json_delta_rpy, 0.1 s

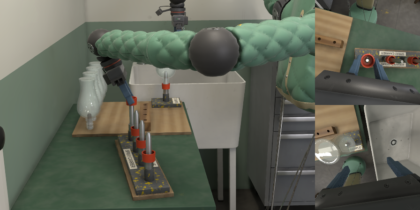R 525 -439 281, 0 0 -100, 0 -100 0, 110. L 735 141 173, -43 1 -90, 1 100 0, 36. Base. Camera 706 1569 553, -4 -96 -27, -100 5 -1

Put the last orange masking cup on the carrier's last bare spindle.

{"left": {"position": {"x": 0.1, "y": 0.1, "z": -12.6}, "grip": 0.30}}
